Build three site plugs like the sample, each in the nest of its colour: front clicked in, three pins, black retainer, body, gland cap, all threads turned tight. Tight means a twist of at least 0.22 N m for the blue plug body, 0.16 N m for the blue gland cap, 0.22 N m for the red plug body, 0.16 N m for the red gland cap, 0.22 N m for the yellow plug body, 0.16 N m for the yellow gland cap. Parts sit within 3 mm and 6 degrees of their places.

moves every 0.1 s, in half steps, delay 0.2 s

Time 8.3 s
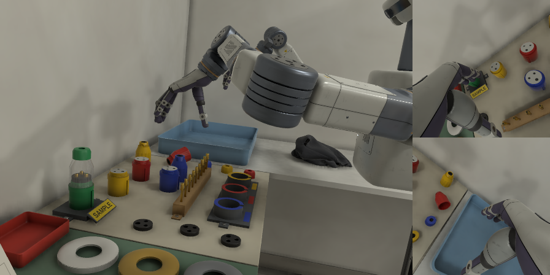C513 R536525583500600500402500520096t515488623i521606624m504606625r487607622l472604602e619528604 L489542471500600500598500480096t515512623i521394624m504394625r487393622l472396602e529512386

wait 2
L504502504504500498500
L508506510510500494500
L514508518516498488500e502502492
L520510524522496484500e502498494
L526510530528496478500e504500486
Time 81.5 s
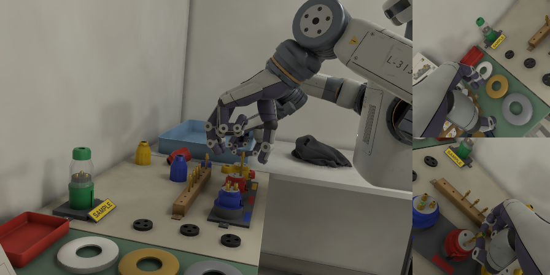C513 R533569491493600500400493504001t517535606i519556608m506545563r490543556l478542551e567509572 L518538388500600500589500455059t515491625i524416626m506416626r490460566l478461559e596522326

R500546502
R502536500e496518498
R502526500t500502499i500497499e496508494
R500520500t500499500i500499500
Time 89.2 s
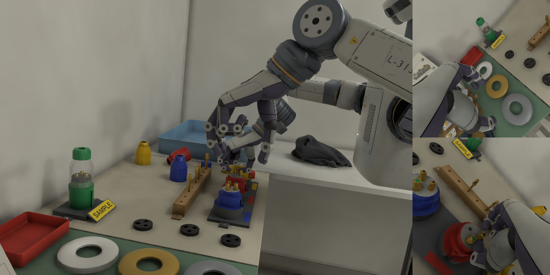C513 R529582495494600500400494495010t517529607i518564608m507543569r490541560l478540554e569517576 L518538388500600500589500455059t515491625i524416626m506416626r490460566l478461559e596522326

R472460488498514500500r500500502
R452472476500526500500e462480450
R430486465502538500500r500500502l501500501e445488422
R416498459500546500500e441500409
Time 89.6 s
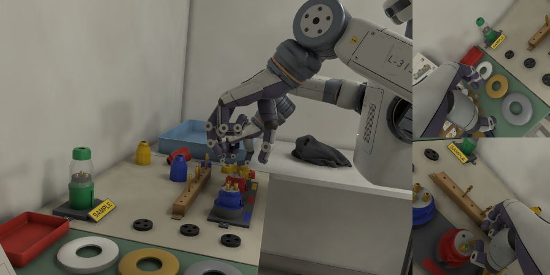C513 R526576494494600499400494500009t517530607i518565607m507543574r490541564l478539558e568514575 L518538388500600500589500455059t515491625i524416626m506416626r490460566l478461559e596522326

R410506457500550500500e443512401
R414512459500548500500l500500501e451514402
R424516463500544500500
R440520471500534500500
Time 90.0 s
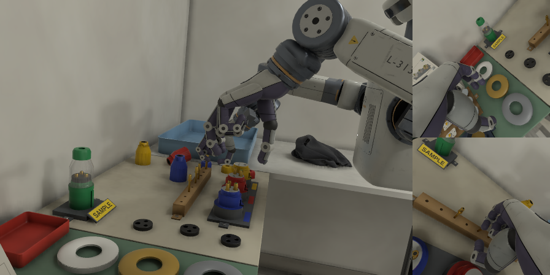C513 R513574487494600501403494525009t517530607i518565607m507543574r490541566l479539559e557513558 L518538388500600500589500455059t515491625i524416626m506416626r490460566l478461559e596522326

R460522482500522502500
R480518492500510502500
hold
R498502500
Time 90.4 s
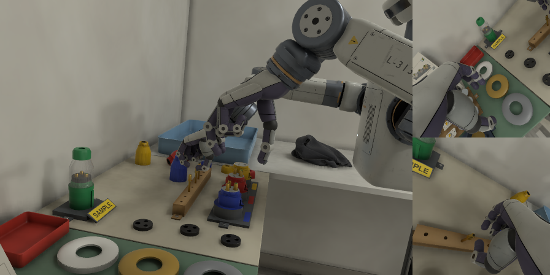C513 R498578480496600503415495552009t517530607i518565607m507543574r490541566l479539560e551517542 L518538388500600500589500455059t515491625i524416626m506416626r490460566l478461559e596522326

hold
hold
R500510502500502500500
R502522502t500505500i500495501
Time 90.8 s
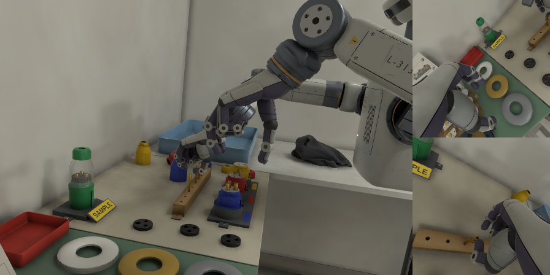C513 R497580480495600503416494553009t517530607i518565607m507543574r490541566l479539560e551518541 L518538388500600500589500455059t515491625i524416626m506416626r490460566l478461559e596522326

R502528502
R500524500
R500514500i501494500
Ri501494500
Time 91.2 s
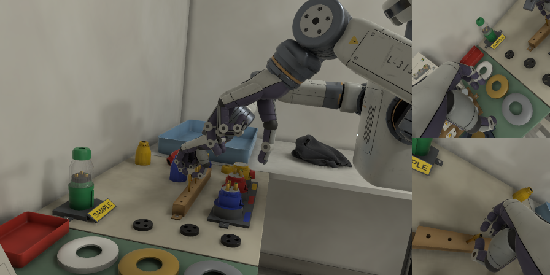C513 R497584480495600503416494554003t517534607i518561609m507543574r490541566l479539560e551520541 L518538388500600500589500455059t515491625i524416626m506416626r490460566l478461559e596522326

Rt500501500i501494500
R500500500t500498500i500499499
Rt500501498i500498497r500500499l500500499
R500488500t501504497i501496497m500500497r500500497l500500497
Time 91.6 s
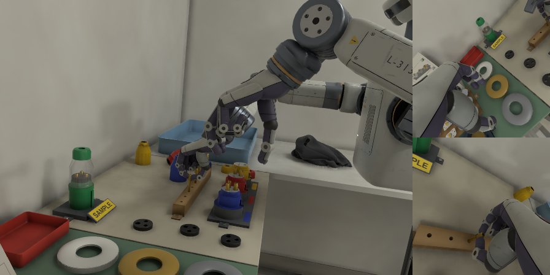C513 R497585480495600503416494554000t517535607i519555609m507543574r490541566l479539560e551521541 L518538388500600500589500455059t515491625i524416626m506416626r490460566l478461559e596522326

R500466500t501505497l501500497e500478500
R506442504t501505498i501495498m500500497r500500497e502462506 Le500500500
R518430508m500500497r500500497l501501498e506458514
R540430518t500505498m500500497l500500498e512462530
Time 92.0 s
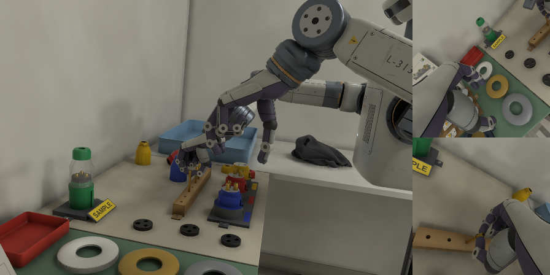C513 R497582480495600503416494554000t518535605i519555607m507543572r490541564l479539557e551520541 L518538388500600500589500455059t515491625i524416626m506416626r490460566l478461559e596522326

R564434531m500500497r500500497l500500498e520460548
R584442539i501495498m500500497r500500497l500500498e525462558
R588450541e528464554
R576466535m500500497r500501497l500501498e526456540
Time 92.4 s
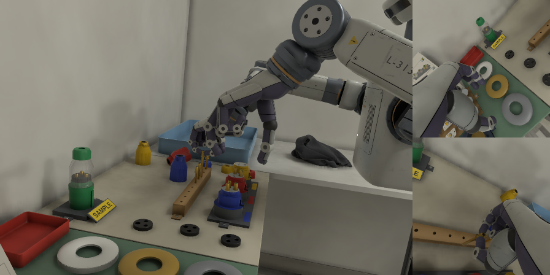C513 R506567484495600503416494554000t517535606i519554608m507544568r490541561l479540555e553511547 L518538388500600500589500455059t515491625i524416626m506416626r490460566l478461559e596522326

R554486524e520460524
R532500514502500498500
R514504506m500501498r499501498l500501498
hold
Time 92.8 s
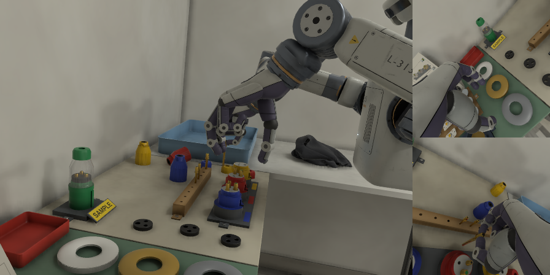C513 R520561491494600503416494554000t517535606i519554608m507544565r491541558l479541553e558503556 L518538388500600500589500455059t515491625i524416626m506416626r490460566l478461559e596522326

hold
hold
R520500496
R538504494e502482494
R536516494e502474490
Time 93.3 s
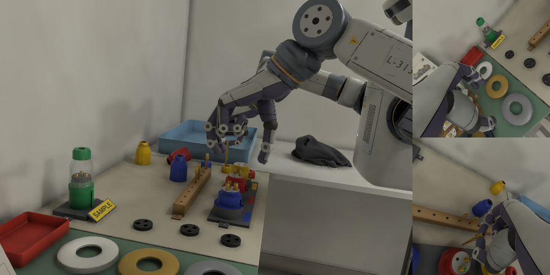C513 R521561491495600504416494554000t517535606i519554608m507545563r490542556l478542551e559503557 L518538388500600500589500455059t515491625i524416626m506416626r490460566l478461559e596522326

R522526496e500484492
R508528498
R502524500
R500518500
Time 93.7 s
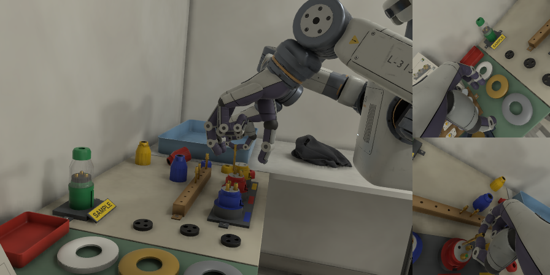C513 R527564490495600504416494554000t517535606i519554608m507545563r490542556l478542551e559499555 L518538388500600500589500455059t515491625i524416626m506416626r490460566l478461559e596522326

R500516500t501506498r500501500
hold
R500504500
hold
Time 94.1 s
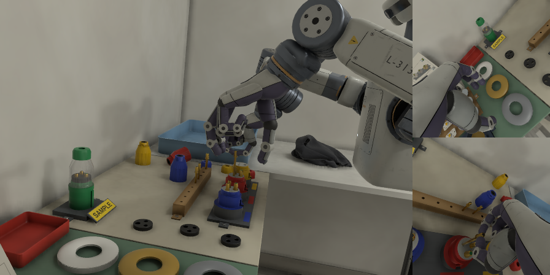C513 R528568490495600504416494554000t517535606i519554608m507545563r490542556l478542551e558502555 L518538388500600500589500455059t515491625i524416626m506416626r490460566l478461559e596522326

hold
R502516500
R502534498
R500546498
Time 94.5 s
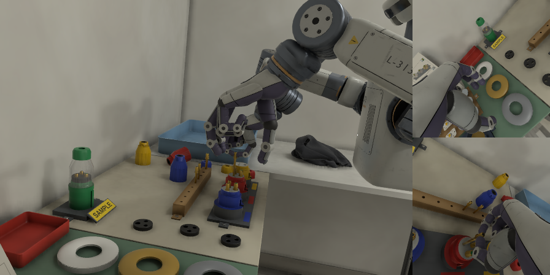C513 R528569490495600504416494554000t517535606i519554608m507545563r490543556l478542551e558502555 L518538388500600500589500455059t515491625i524416626m506416626r490460566l478461559e596522326

R500546500
R502538500
R502526500t501504498i500496498
R500520500t500501499i500499499
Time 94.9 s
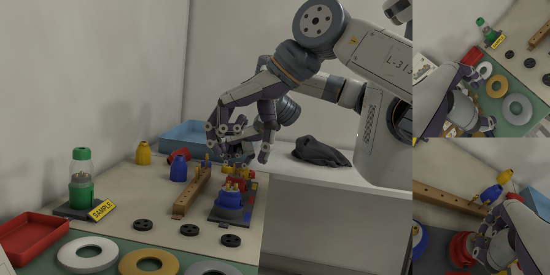C513 R528578490495600504416494554000t517535606i519554608m507545563r490543556l478542551e556507554 L518538388500600500589500455059t515491625i524416626m506416626r490460566l478461559e596522326

R500518498t500499500i500501500
R500512498t500497500i500503500
R500504500t500495500i500505500
Rt500492500i499510499m500499505r500498504l500499504
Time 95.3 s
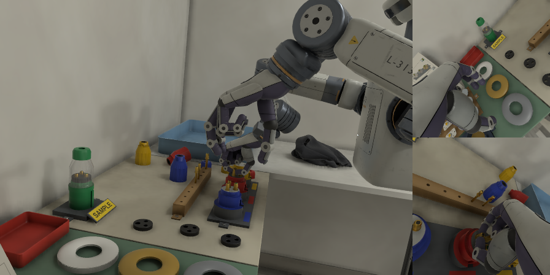C513 R528582490495600504416494554001t517534606i519556608m507545563r490543556l478542551e556510553 L518538388500600500589500455059t515491625i524416626m506416626r490460566l478461559e596522326

Rt500496500i499507499m500500506r500499504l500499503
Rt500500501i499504500m500500506r500498507l501498506
R500490500t500501500i499501500m500500506l500500503e502484502
R500472502m500499505r500500504l500500503
